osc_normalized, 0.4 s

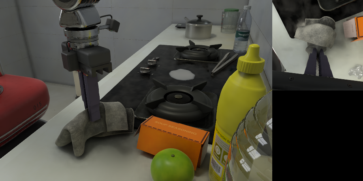R 468 -15 62, 1 -1 -100, 87 -49 1, 7. Camera 727 -397 342, -32 84 -44, 94 35 -2

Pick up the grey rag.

[0.098, 0.338, 0.455, 0.000, 0.000, 0.000, 0.92]
